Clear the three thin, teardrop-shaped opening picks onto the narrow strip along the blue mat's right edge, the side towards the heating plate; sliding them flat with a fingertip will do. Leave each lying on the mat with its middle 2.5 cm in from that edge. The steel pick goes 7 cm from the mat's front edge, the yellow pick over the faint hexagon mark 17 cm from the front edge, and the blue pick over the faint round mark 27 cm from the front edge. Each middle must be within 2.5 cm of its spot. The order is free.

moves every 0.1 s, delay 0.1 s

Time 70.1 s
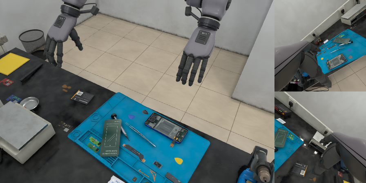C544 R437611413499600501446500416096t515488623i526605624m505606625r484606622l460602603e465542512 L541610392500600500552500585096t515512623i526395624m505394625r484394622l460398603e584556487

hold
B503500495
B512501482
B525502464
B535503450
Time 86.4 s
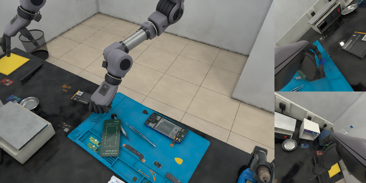C544 R380622441499600501410499456096t515488623i526605624m505606625r484606622l460602603e452585517 L459666392500600500566500575008t515471608i522440610m505457571r489460563l473463557e529594466

L474499465499498500500
L475499466500497500500
L476500467500497500500
L476502468500497501500
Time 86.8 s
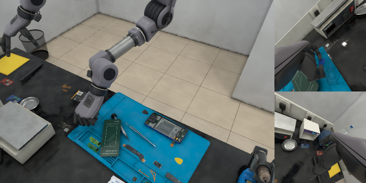C544 R380622441499600501410499456096t515488623i526605624m505606625r484606622l460602603e452585517 L448666377500600500564500577008t515471608i522440610m505457571r489460563l473463557e516590450

L480505472500497501500
L488511482499497500500
L495514494499497500500
L500512501500497500500
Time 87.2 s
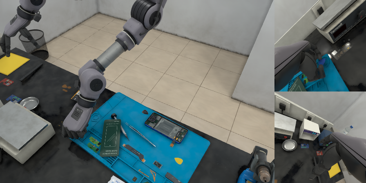C544 R380622440499600501410499456096t515488623i526605624m505606625r484606622l460602603e452585517 L442670368500600500560500580008t515471608i522440610m505457571r489460563l473463557e506584440

L500507502500498500500
hold
hold
hold
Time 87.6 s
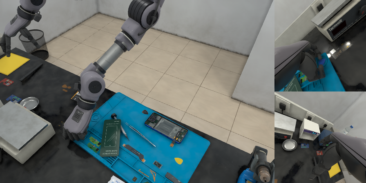C544 R380622441499600501410499456096t515488623i526605624m505606625r484606622l460602603e452585517 L442672369500600500559500581008t515471608i522440610m505457571r489460563l473463557e505583439

hold
Lt500499500i500501500
L500500500500499500500t500501500i500499500
hold
Lt500502500i500498500
Lt500504500i500494500m500500501r500500501l500500501
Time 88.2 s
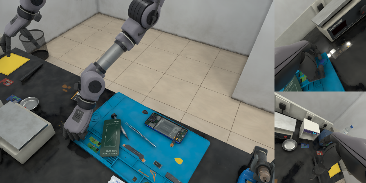C544 R380622441499600501410499456096t515488623i526605624m505606625r484606622l460602603e452585517 L442672369500600499558500582009t515472608i522439610m505457571r489460563l473463557e505583440

Lt500506501i501492500m500500502r500500502l500500502
Lt500504500m500500502
Lt500501500
Lm500500501r500500501
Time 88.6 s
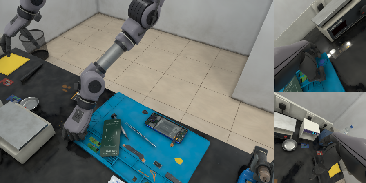C544 R380622441499600501410499456096t515488623i526605624m505606625r484606622l460602603e452585517 L442672369500600500558500582019t515477608i523431610m505457573r489460565l473463559e505583439

hold
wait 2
L501499500
L501496499
L501483499
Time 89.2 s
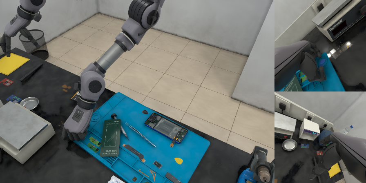C544 R380622441499600501410499456096t515488623i526605624m505606625r484606622l460602603e452585517 L442671369500600500558500582018t515477608i523431610m505457574r489460566l473463559e505584440

L504471498
L520477495500502500500
L538487490500503500500
L547495487500503500500
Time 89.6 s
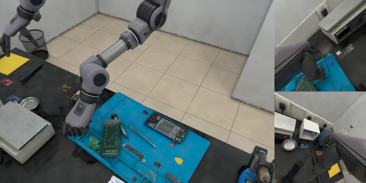C544 R380622441499600501410500456096t515488623i526605624m505606625r484606622l460602603e452585517 L451662366500600499560501580018t515477608i523431610m505457574r489460566l473463559e517589444

L548498486500503500500
L547500486500503500500
L548501486500503499500
L548501486501503499500
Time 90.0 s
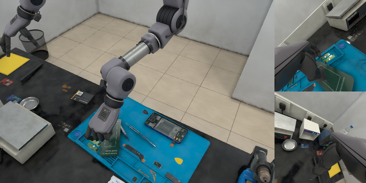C544 R380622441499600501410500456096t515488623i526605624m505606625r484606622l460602603e452585517 L472661360500600499563501577018t515477608i523431610m505457574r489460566l473463559e535591441

L547500486501502500500
L549499485500502500500
L548500486500503500500
L547500486500503500500
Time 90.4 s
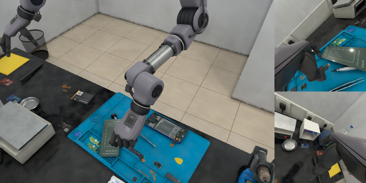C544 R381622441499600501410500456096t515488623i526605624m505606625r484606622l460602603e452585517 L491661355500600499566500575018t515477608i523431610m505457574r489460566l473463559e549589437

L547500486500503500500
L547500486500503500500
L548500486500503500500
L548500487500503500500
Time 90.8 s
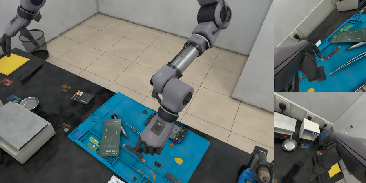C544 R380622441499600501410500456096t515488623i526605624m505606625r484606622l460602603e452585517 L511661349500600499569500572018t515477608i523431610m505457574r489460566l473463559e565583431

L547500487500503500500
L545504487
L540509488501502500500
L524516493
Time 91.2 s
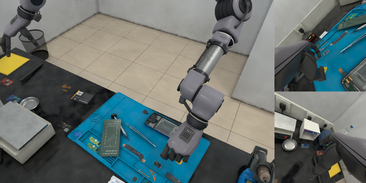C544 R381622441499600501410500456096t515488623i526605624m505606625r484606622l460602603e452585517 L534663342500600500573500569018t515477608i523431610m505457574r489460566l473463559e578573423

L508520497
L500515501500500500500
L499505500
hold
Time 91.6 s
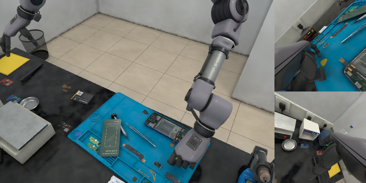C544 R380622441499600501410499456096t515488623i526605624m505606625r484606622l460602603e452585517 L536669342500600500573500568018t515477608i523431610m505457574r489460566l473463559e573575421

hold
hold
hold
L499505501
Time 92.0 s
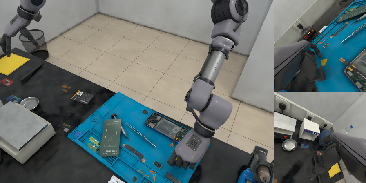C544 R380622441499600501410499456096t515488623i526605624m505606625r484606622l460602603e452585517 L536669341500600500573500568018t515477608i523431610m505457574r489460566l473463559e573575421

L497509501500501500500
L497509501
L499506499
L500504500
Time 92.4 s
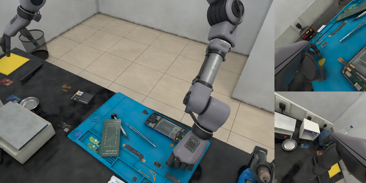C544 R380622441499600501410499456096t515488623i526605624m505606625r484606622l460602603e452585517 L535672342500600499574500568018t516477608i523431609m505457574r489460566l473463559e570576421

hold
L500502501
Li500499501
Lt500498501i500501501
L500503501t500495500i500504500
Li500505500
hold
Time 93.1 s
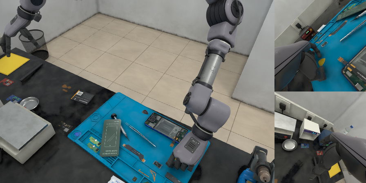C544 R380622440499600501410499456096t515488623i526605624m505606625r484606622l460602603e452585517 L535672341500600499574501568015t516475608i523433609m505457574r489460566l473463559e569576420

Li500504500
L501503502i500504501
Lt500498501i500504501
Lt500497501
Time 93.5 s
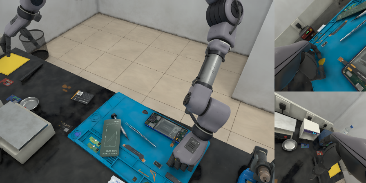C544 R380622440499600501410499456096t515488623i526605624m505606625r484606622l460602603e452585517 L535672341500600499574501568010t516473608i522438609m505457574r489460566l473463559e569576420

Lt500496500
Lt500496500
Lt500496500
Lt500501500i500501500m500500499r500500499
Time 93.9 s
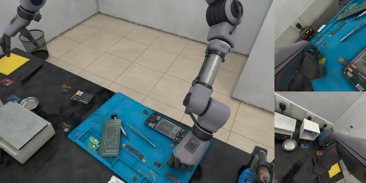C544 R380622440499600501410499456096t515488623i526605624m505606625r484606622l460602603e452585517 L535672341500600499574501568007t516470608i522439609m505457574r489460566l473463559e569576420

Lt500501500m500500498l500500499
Li500502500r500500498
hold
hold
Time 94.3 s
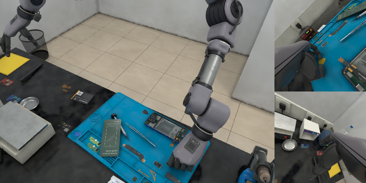C544 R380622440499600501410499456096t515488623i526605624m505606625r484606622l460602603e452585517 L535672341500600499574501568007t516470608i522439609m505457572r489460564l473463558e569576420

L502499502
L502495502
L500492501t500499500i500502499m500500499l500500499
L499490500t500498500
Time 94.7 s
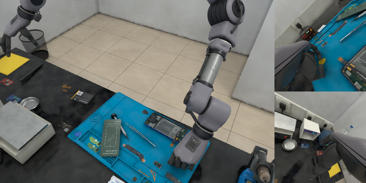C544 R381622441499600501410500456096t515488623i526605624m505606625r484606622l460602603e452585517 L535670342500600500573500568007t516471608i522440609m505457572r489460564l473463558e571575421

L500494500
Lt500497501i500498501m500500503r500500502l500500502
Lt500498500i500498501
hold
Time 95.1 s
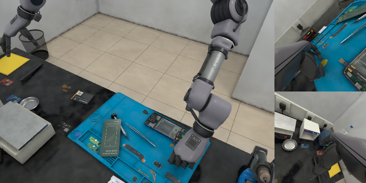C544 R380622441499600501410499456096t515488623i526605624m505606625r484606622l460602603e452585517 L535669342500600499574500568004t516468609i522440609m505457574r489460565l473463559e573575421

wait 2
Lt500503500i500497500
Lt500506500i501494500
L500499500t500509500i501491500
Lt500507501
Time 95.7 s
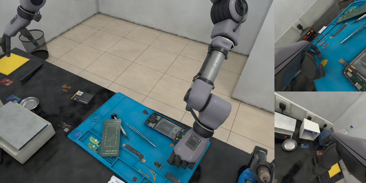C544 R380622441499600501410499456096t515488623i526605624m505606625r484606622l460602603e452585517 L535669342500600500573500568013t516473608i523434610m505457574r489460566l473463559e573575421

Lt500504500
hold
L501501500
L502502500
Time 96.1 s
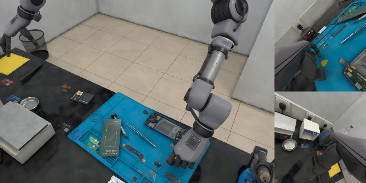C544 R380622441499600501410499456096t515488623i526605624m505606625r484606622l460602603e452585517 L535669342500600500574500568018t516477608i523430610m505457574r489460566l473463559e573575421

hold
hold
hold
L498505500501506500500
L497509501501510500500
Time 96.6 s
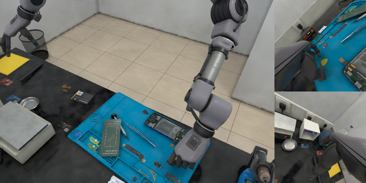C544 R380622441499600501410499456096t515488623i526605624m505606625r484606622l460602603e452585517 L535669342500600500574500567018t516477608i523430610m505457574r489460566l473463559e572575420

L497507500500507500500
L499506501
hold
hold
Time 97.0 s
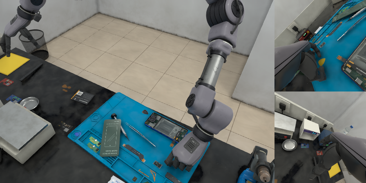C544 R380622440499600501410499456096t515488623i526605624m505606625r484606622l460602603e452585517 L534672342500600500580500560018t516477608i523431609m505457574r489460566l473463559e568575418

L500503500t500499501i500501501
L500504500t500495501i500504501
L501504501
Lt500491501i500504501
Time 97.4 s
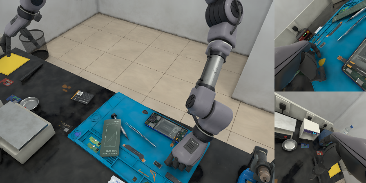C544 R381622440499600501410499456096t515488623i526605624m505606625r484606622l460602603e452585517 L534672342500600500580500560017t516476608i523433609m505457574r489460566l473463559e568575418

Lt500492500i500504500
Lt500498500i500505500
hold
Lt500500501i500504501
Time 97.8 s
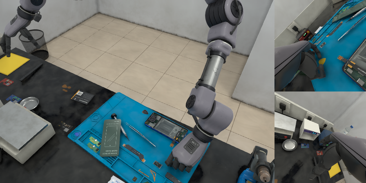C544 R380622440499600501410499456096t515488623i526605624m505606625r484606622l460602603e452585517 L534672341500600500580500560010t516471608i522436609m505457574r489460566l473463559e567575418

Lt500498501
Lt500497501
Lt500496500
Lt500499500i500501500m500500499
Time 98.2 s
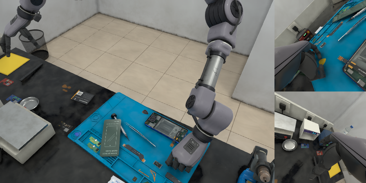C544 R380622440499600501410499456096t515488623i526605624m505606625r484606622l460602603e452585517 L534672341500600500580500560008t516471608i522438609m505457574r489460566l473463559e567575418

Lm500500498r500500499l500500499
Lr500500498
Lm500500498l500500498
hold
hold
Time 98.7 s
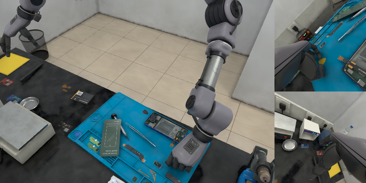C544 R380622440499600501410499456096t515488623i526605624m505606625r484606622l460602603e452585517 L534672341500600500580500560008t516470608i522438609m505456572r489460564l473462557e567575418

L502500503
L502496503
L501492502i500502500
L500490499t500499500
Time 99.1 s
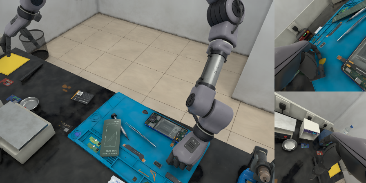C544 R381622441499600501410500456096t515488623i526605624m505606625r484606622l460602603e452585517 L535670342500600500580500560008t516470608i522439610m505457572r489460564l473463557e570574419

L500494499
hold
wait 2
L500499500
L499499501
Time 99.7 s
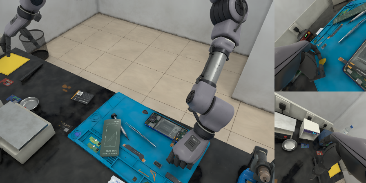C544 R380622441499600501410499456096t515488623i526605624m505606625r484606622l460602603e452585517 L535669342500600500580500560008t516471608i522439610m505457572r489460564l473463557e572574419

L497494504
L494489507500498500500
L490491513500497500500t500499500i500501500r500500499
L485495519500497500500
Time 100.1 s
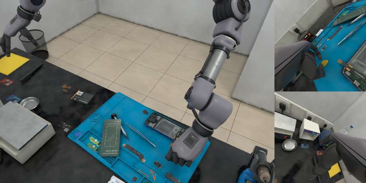C544 R381622440499600501410500456096t515488623i526605624m505606625r484606622l460602603e452585517 L533666344500600500579500562006t516470608i522440609m505457572r489460564l473463557e577574423

L486499517m500500503r500500502l500500502
L492500509t499498500i500499500r500500503
Ll500500502
Lt500498500
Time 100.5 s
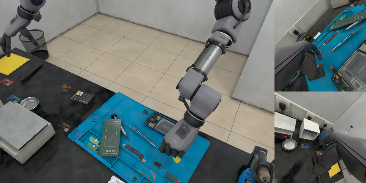C544 R380622441499600501410499456096t515488623i526605624m505606625r484606622l460602603e452585517 L528665350501600500577499563005t515468608i522440609m505457574r489460566l473463559e578575427

hold
L501498499500499500500t500503500i500497500
L505491494500498500500t500507500i501494500
L510490489500496501500t500509501i501492500
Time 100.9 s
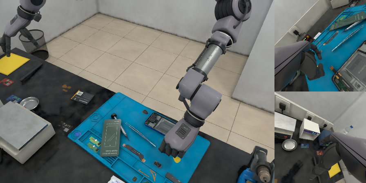C544 R380622441499600501410499456096t515488623i526605624m505606625r484606622l460602603e452585517 L529664349500600500577499564007t515469608i522438609m505457574r489460566l473463560e579574426

L513501485500494500500t500506500
L513513486500494500500t500503500
L506517492
L502516497
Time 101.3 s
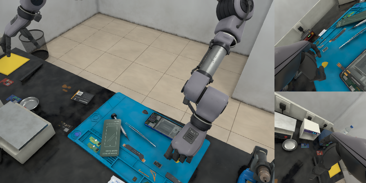C544 R380622441499600501410499456096t515488623i526605624m505606625r484606622l460602603e452585517 L534666343500600500572500570017t515476609i523431610m505457574r489460566l473463560e575575423

L500509500
L500502500
hold
hold
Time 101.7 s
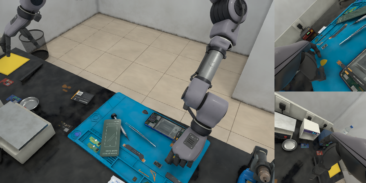C544 R381622440499600501410499456096t515488623i526605624m505606625r484606622l460602603e452585517 L534669343500600500572500570018t515476609i523431610m505457574r489460566l473463560e573576423

hold
L500502500500505500500
L499503499500511500500
L499502498500513500500
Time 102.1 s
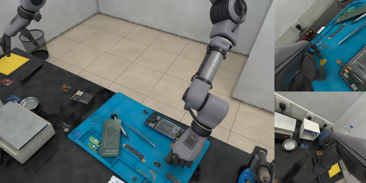C544 R380622441499600501410499456096t515488623i526605624m505606625r484606622l460602603e452585517 L534670343500600500575500566018t515476609i523431610m505457574r489460566l473463560e573576422

L499502499500514500500
L499503500500514500500
L498503499500513500500
L499504499500508500500
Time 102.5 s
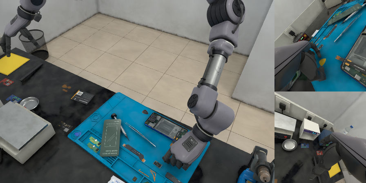C544 R380622441499600501410499456096t515488623i526605624m505606625r484606622l460602603e452585517 L533671343500600500588500547018t515476609i523431610m505457574r489460566l473463560e567573415

L500506500
hold
hold
L500503501t500499500i500501500
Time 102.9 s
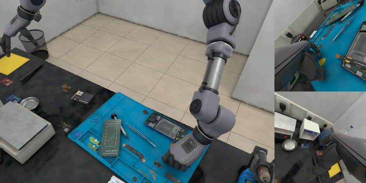C544 R380622440499600501410499456096t515488623i526605624m505606625r484606622l460602603e452585517 L533672342500600500589500545018t515476608i523431609m505457574r489460566l473463560e564573414

L500504501t500495500i500504500
hold
Lt500496501i500504501
Li500504501
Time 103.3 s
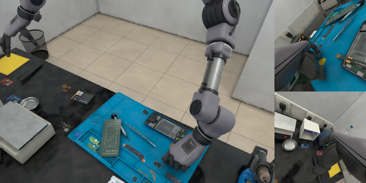C544 R380622440499600501410499456096t515488623i526605624m505606625r484606622l460602603e452585517 L533672342500600500589500545013t516473608i523435609m505457574r489460566l473463560e564573413

Li500504501
Lt500498501i500504501
Lt500497500i500504500
Lt500497500
Lt500496500
hold
Lt500497501
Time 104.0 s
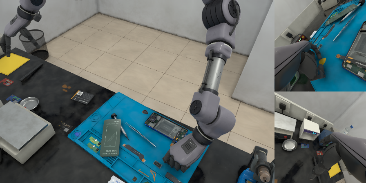C544 R380622440499600501410499456096t515488623i526605624m505606625r484606622l460602603e452585517 L533672342500600500589501545008t516470608i522438609m505457574r489460566l473463560e564573413

L501503503t500501500i500501500m500500499r500500499l500500499
L501500503m500500498r500500498
L500496503t500501500l500500498
L500492501t500499500i500501500m500500498
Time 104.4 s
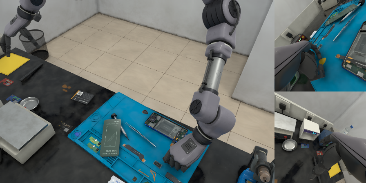C544 R380622440499600501410499456096t515488623i526605624m505606625r484606622l460602603e452585517 L533672343500600500589500545008t516471608i522439609m505456573r489460565l473463559e566573414

L500490499i500501500r500500499
L500493499
hold
hold
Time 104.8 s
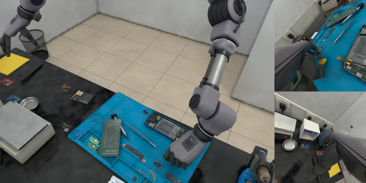C544 R380622440499600501410499456096t515488623i526605624m505606625r484606622l460602603e452585517 L533669343500600500589500545008t516471608i522439609m505456572r489460564l473463558e569573415

hold
L497494504500499500500
L494489508500497500500
L493491511500496500500
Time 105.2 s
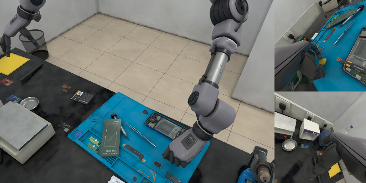C544 R380622440499600501410500456096t515488623i526605624m505606625r484606622l460602603e452585517 L532666344500600500588500547008t516471608i522439609m505456572r489460563l473463557e573572418

L490495513500496500500
L489498513500496500500
L489500513500496501500
L490501512500496501500
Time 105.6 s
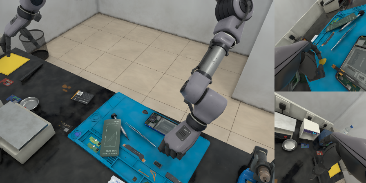C544 R380622441499600501410500456096t515488623i526605624m505606625r484606622l460602603e452585517 L527665350500600500585500552008t516471608i522439609m505456572r489460563l473463557e577574424

L491501512500496500500
L490500512500497500500
L490500512500497500500
L489500513500496500500
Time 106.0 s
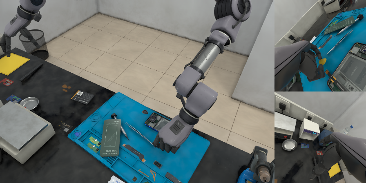C544 R380622440499600501410499456096t515488623i526605624m505606625r484606622l460602603e452585517 L523665355500600500582500557008t516471608i522439609m505456572r489460563l473463557e578576429

L488500514500496500500
L487501516500496500500
L484500518500496500500
L479500524500497500500
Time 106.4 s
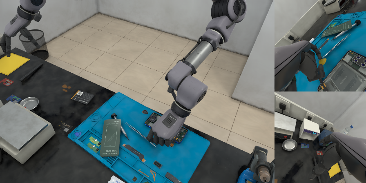C544 R380622440499600501410499456096t515488623i526605624m505606625r484606622l460602603e452585517 L518665361500600500579500561008t516471608i522439609m505456572r489460563l473463557e577579434

L474501529500497500500
L471501531500496500500
L469500531500496500500
L467500532500496500500
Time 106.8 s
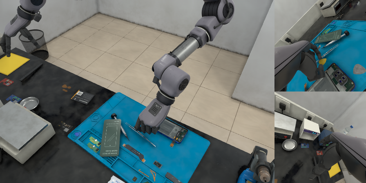C544 R380622440499600501410499456096t515488623i526605624m505606625r484606622l460602603e452585517 L505665375500600500575500566008t516471608i522439609m505456572r489460563l473463557e571587449

L467501532500497500500
L466501532500497500500
L466500530500496500500
L464500529500496500500
